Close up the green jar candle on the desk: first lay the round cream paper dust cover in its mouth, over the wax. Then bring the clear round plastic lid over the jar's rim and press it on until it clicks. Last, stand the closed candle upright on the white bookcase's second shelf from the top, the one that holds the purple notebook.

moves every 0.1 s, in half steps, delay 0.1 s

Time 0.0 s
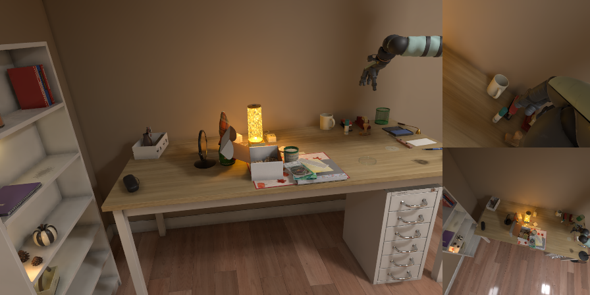C522 R678581607497600503497497600096t515488623i526605624m505606625r484606622l460602603e738536538

hold
Rm500498500
Rm500481499r501490501l500498501
Rm500456485r504458494l505476507
Rm500445462r505437467l511447495
Ri500499500m500459456r503449447l512440467
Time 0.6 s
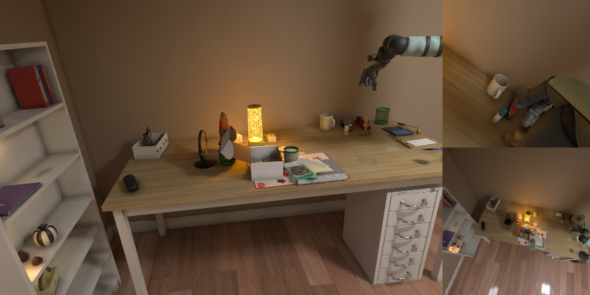C522 R678581607497600503497497600086t515488623i526605624m505572617r487577620l464587609e738536538

Rm500482469r501478457l507462454
Rr500496479l502490466
Ri500501500m500499494r500499493l499501485
Rm500500495r500500495l500501493
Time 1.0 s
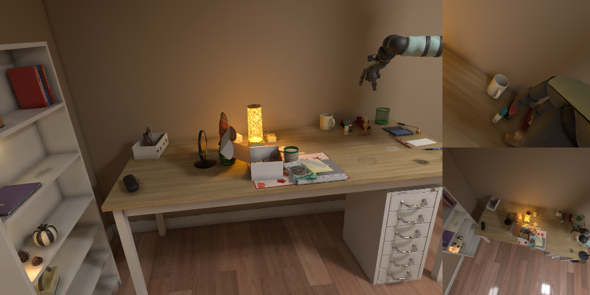C522 R678581607497600503497497600072t515488623i526605624m505543578r489539570l473538564e738536538

B499502498
B496507492
B492515484
B489522477
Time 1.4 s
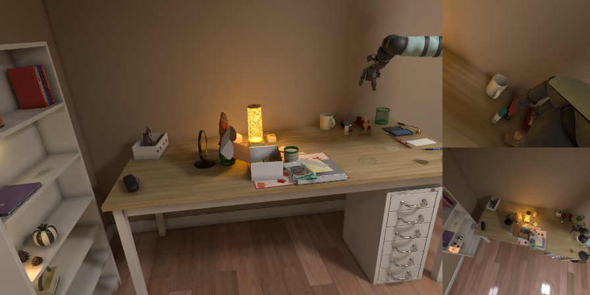C522 R677581609497600503499497600072t515488623i526605625m505544574r489540566l473538559e736536538

B486529469
B482536462
B479542456
B477547451
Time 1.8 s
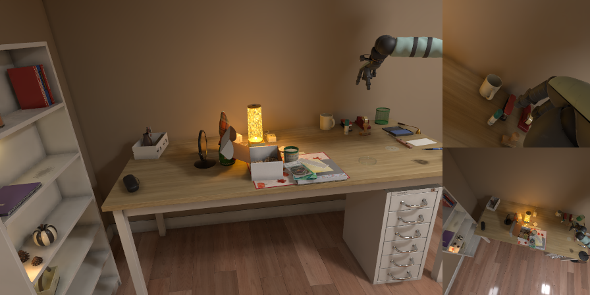C522 R674581616497600503510497599072t515488623i526605625m505544574r489540566l473538559e724536538

B476552446
B474556441
B473559438
B472561436
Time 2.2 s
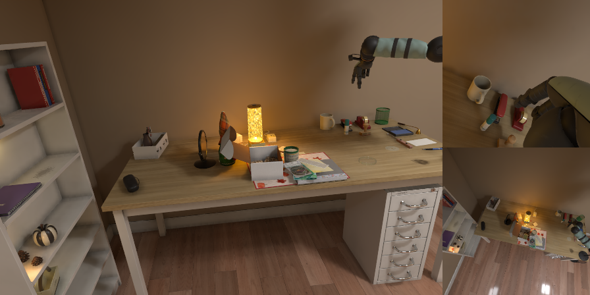C522 R671581626497600504525497597072t515488623i526605625m505544574r489540566l473538559e711536541

B471563435
B471563434
B471562434
B472561436
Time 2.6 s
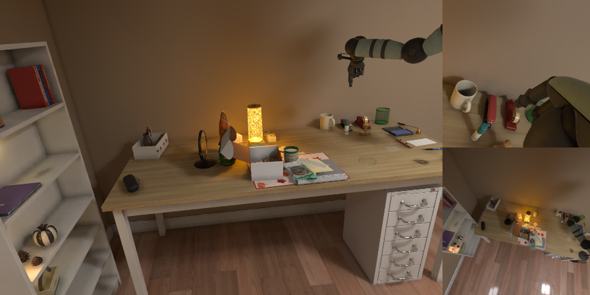C522 R669581639498600504544497590072t515488623i526605625m505544574r489540566l473538559e692536548

B473559439
B474556442
B476551446
B478546451
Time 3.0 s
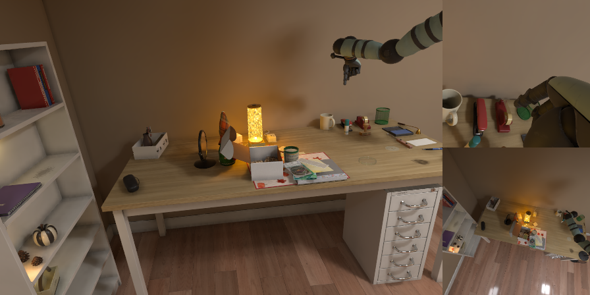C522 R670581653499600505562497579072t515488623i526605625m505544574r489540566l473538559e672536561

B480541456
B483535463
B486529470
B489522477
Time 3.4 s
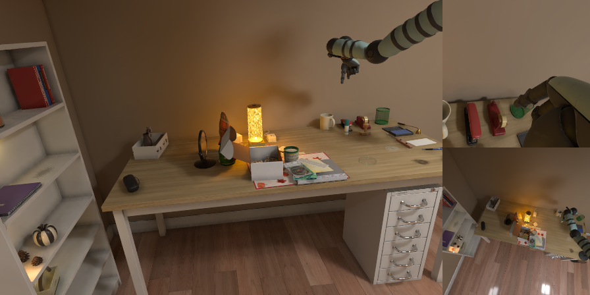C522 R672581660500600505570497572072t515488623i526605625m505544574r489540566l473538559e665536568

B492514484
B496507492
hold
hold
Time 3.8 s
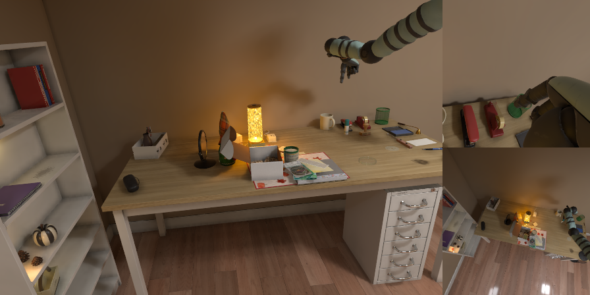C522 R673581663500600505573497569072t515488623i526605625m505544574r489540566l473538559e661536572

hold
hold
R502502501
R512510503502496495500t500503501i500496501
R524522504506492487500t500507501i499493501
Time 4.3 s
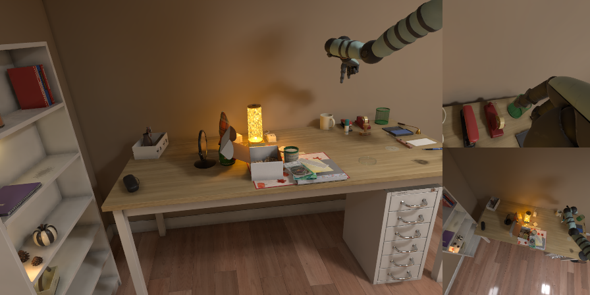C522 R674581663501600505572496569072t515488623i526605625m505544574r489540566l473538559e661536571

R536536503511486481500t500510501i499490501
R541542505514482478500t500511500i499490500
R544546500517482477500t500510498i499490497
R542546495520480476500t500511493i499490493
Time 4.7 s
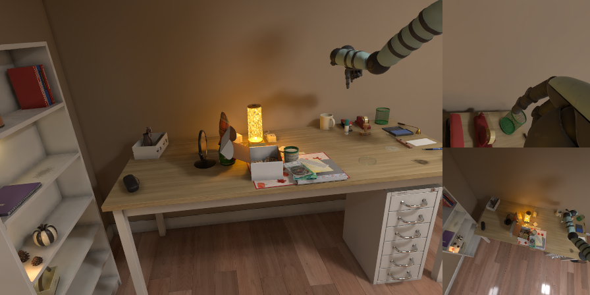C522 R683590665516597516561478576050t515502624i524590625m505544574r489540566l473538559e667551562

R539550482520476476500t500508498i500496500r500500499
R534550474521476479500t500508499i500495501m500500497r500500497l500500498
R530552457522476481500t500501497i500499496m500500501r500501500l500499500
R524552441520474485500t500500499i500498499m500500501r500500501l500500501
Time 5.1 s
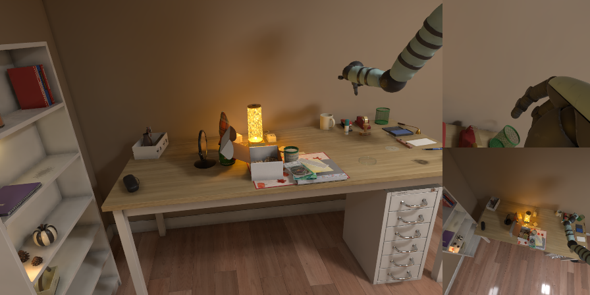C522 R691600660527590534541457581037t515512620i524582623m505544573r489540564l473538558e676568542

R522554422518474488500t500502499i500497499m500500498r500500499l500500499
R519552410519476493500t500499498i500501498m500500501r500500501l500500501
R518550401513482499500t500501499i500499498m500499500r500499500l500500499
R517544403506488505500t500502500i500497499m500500498r500500498l500501498
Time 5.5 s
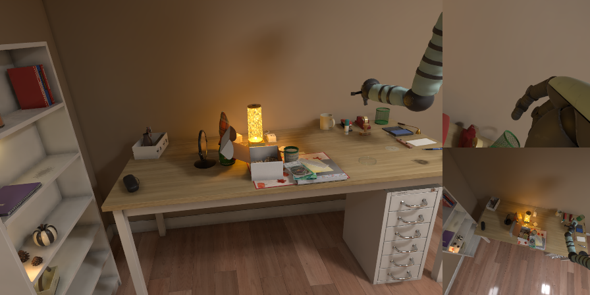C522 R695610644526584548525446580036t515511618i524582620m505543573r489540565l473537559e684578521

R527538416506496511500t500498500i500502500m500500501r500500501l500500501
R539536428503506517500t500501500i500499500m500501500r500501500l500500501
R547542449493518516500t500502499i500498499m500500498r500501498l500500498
R549550465484524517500t500498499i500501498m500500501r500500501l500500501
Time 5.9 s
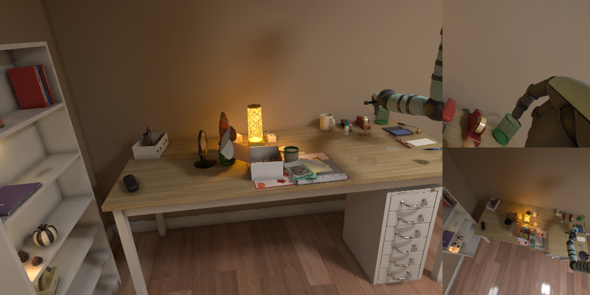C522 R702619626518585550531447579036t515511618i524582620m505544573r489540565l473538559e690581499

R545552474480526515500t500499500i500501500m500500501r500499501l500500501
R543554469476528514500t500502500i500498500m500500499r500500499l500500499
R536548468476528514500t500498499i500502499m500500501r500500501l500500501
R533548466478528514500l500500501
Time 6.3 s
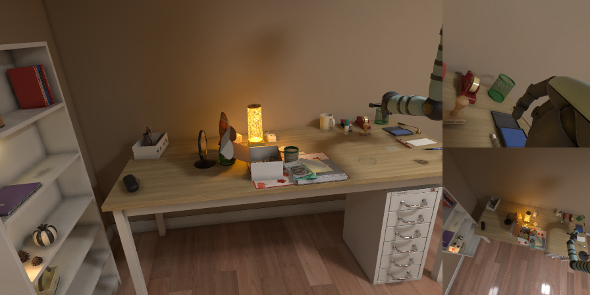C522 R713632618516594530554467577035t516512618i524580619m505543572r489540564l473538558e690581501

R529546465478528514500
R524540467478528514500
R518538464480528515500
R515534467483526514500
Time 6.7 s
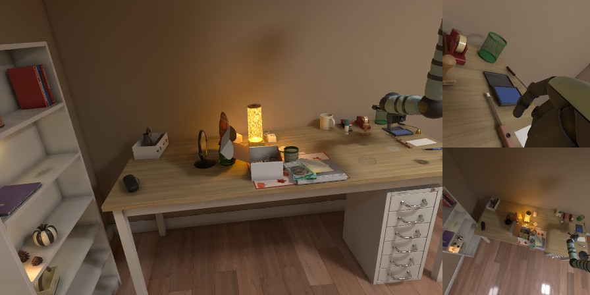C522 R718642609509599512573485567039t515509617i524584618m505543574r489540566l473538560e689581506

R510528472484524512500
R505520478486522511500
R503514484490516508500
R501510487493512506500
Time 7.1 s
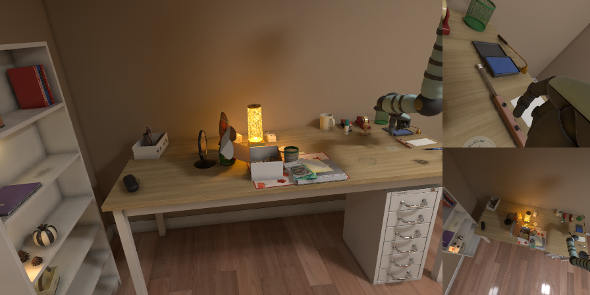C522 R719646604502600502583497556039t515509617i524584617m505543574r489540566l473538560e689580511

hold
hold
hold
R501530507
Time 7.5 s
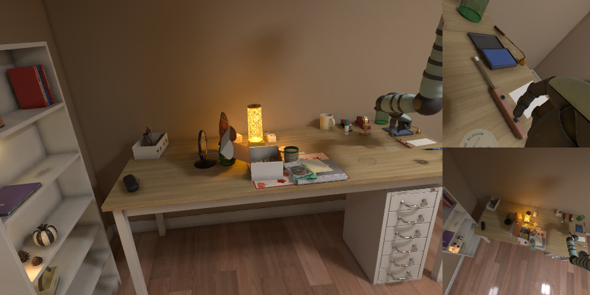C522 R719647603500600500585500553039t515509617i524584617m505543574r489540566l473538560e689580512

R503560512
R503572512
R500568509
R501554503
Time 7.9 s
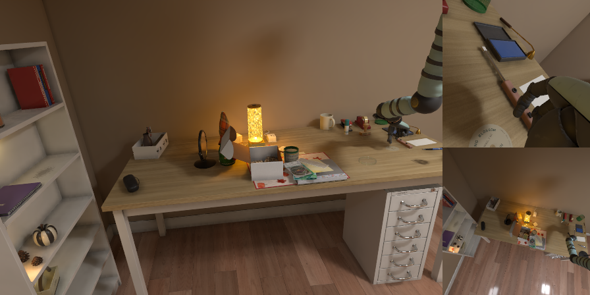C522 R720660605500600500585500553039t515509617i524584617m505543574r489540566l473538560e689579516

R502538501
R501526498
R498518499
R498510499
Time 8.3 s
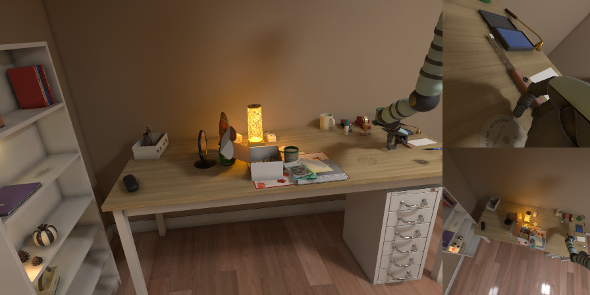C522 R720668605500600500585500553039t515509617i524584617m505543574r489540566l473538560e689579519

hold
R499504497
hold
Rt501502498i500498498
R499508497t501503500i500497500
R501510498t501506499i500494499m500500497r500500497l500500498
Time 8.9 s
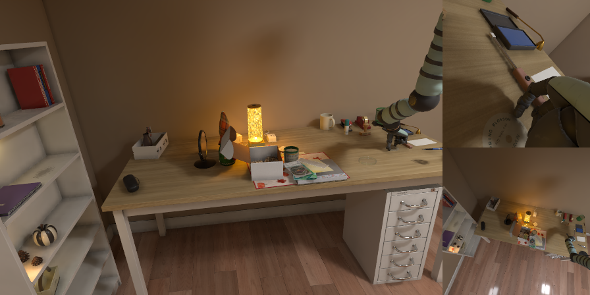C522 R719669605500600500585500553038t515510615i524582616m505543574r489540566l473538560e689579520

R501510498t501506499i500494499
R499510497498500499500m500500497r500500497l500500497
Rm500500497r500500497
Rm500500497r500500497l500500498
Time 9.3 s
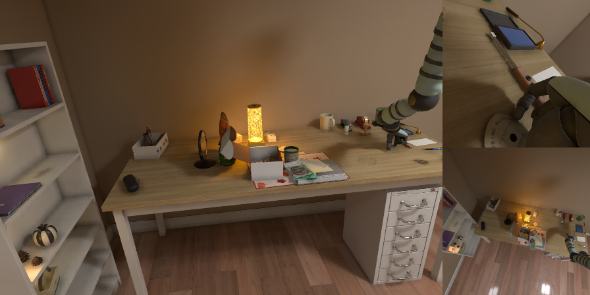C522 R720669606500600500585500553032t515514614i524578615m505543571r489540563l473538557e689578520

Rt500503500i500498500m500500497r500500497l500500498
R500510496
R500512496i500498499m500500497r500501498l500500498
hold
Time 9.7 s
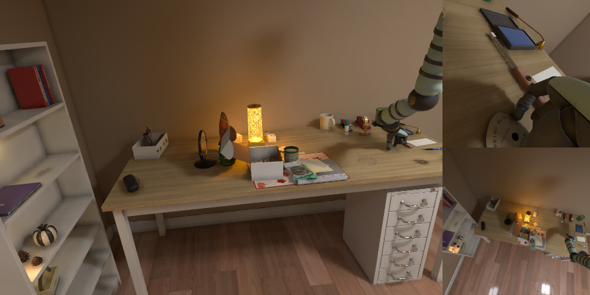C522 R720669606500600500585500553031t515514613i524577614m505543568r489540560l473538555e689578521

R499512493t501503499m500501498r500501498l500501498
hold
Ri500499499m500501499r500501499
hold
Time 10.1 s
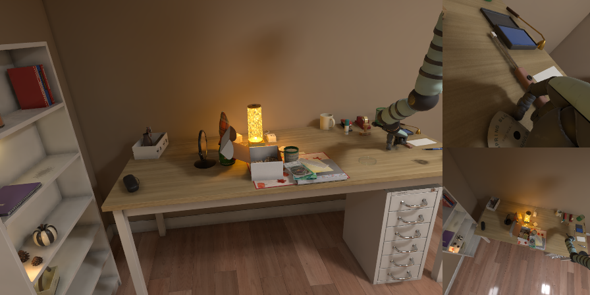C522 R720670606500600500585500553030t515516612i524576613m505544565r488542558l473539553e689578521

R499506493
R500502496t500502499i500498499l500501499
R500498496
R502492496
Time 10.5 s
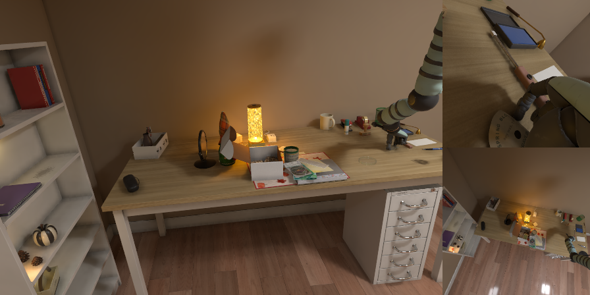C522 R719670605500600500585500553028t516517611i523575612m505545565r488542557l472539552e689578521

R500482500t500501499i500499499
R500472500
R498462499t500502498i500499498
R500456500t500500499i500500499l500500501
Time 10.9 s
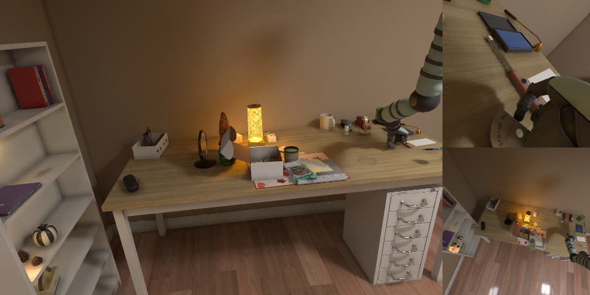C522 R719664605500600500585500553026t516519610i523574610m505545565r488542557l472540552e689579518

R500454500t500499500i500502500m500499501r500500501
R500458500t500497500m500499503r500499502l500499502
R500474500i500502500m500499504r500499503l500499503
Rr500499503l500499503
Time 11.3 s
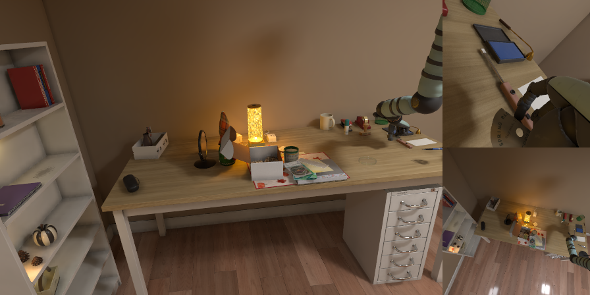C522 R719655605500600500585500553027t516517609i523575610m505544567r488541559l473539553e689579516

Rt500499500i500501500m500500503r500499503l500499503
Rr500499503
R497498501t500499500i500501500m500500502l500500502
R491494500500496500500m500500502r500500502
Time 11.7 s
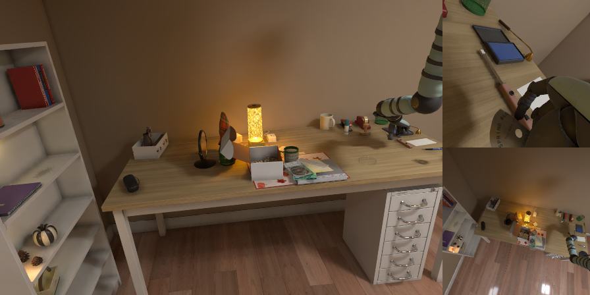C522 R719655605500600500585500553029t516516609i524577610m505543570r489540563l473538557e689580515

R481486498500490500500l500500501
R465478495500482500500
R450470495500476500500m500500501r500500501
R433460494500470500500
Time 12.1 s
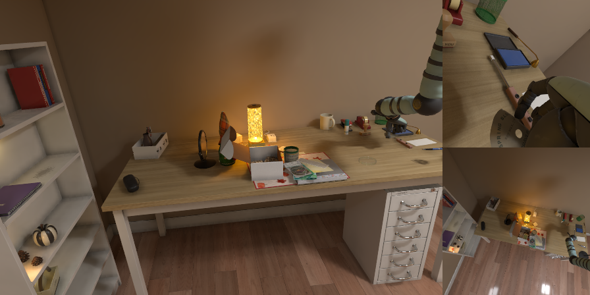C522 R714651604500600500579500561030t516516609i524577610m505543572r489540564l473538558e689580512

R423454492500464500500l500500501
R419454490499464502500
R416456491499464502500
R411460493502462501500
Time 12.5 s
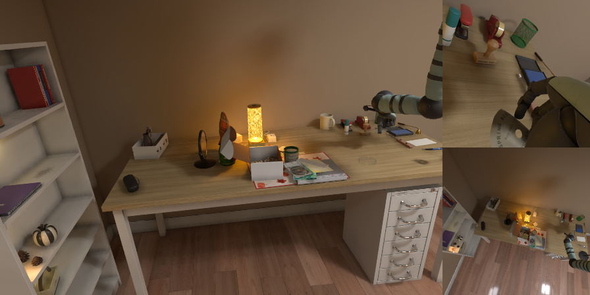C522 R694640602500600500557500582030t516515609i524577610m505543573r489540565l473538559e689581503

R408466490500464500500
R404474490499464502500
R398482492499462502500
R398492487499464502500
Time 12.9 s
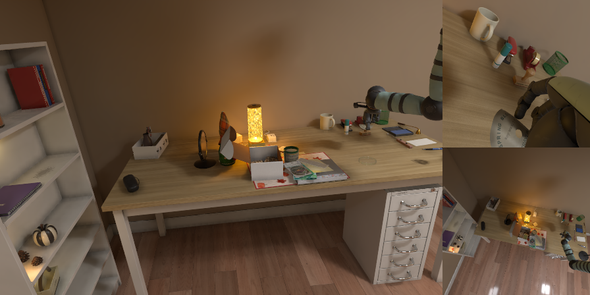C522 R676634600500600500535500593030t516515609i524577610m505543573r489540565l473538559e689581500

R396498488499466502500
R395500490500466500500
R395500490500466500500
R395500490499468502500
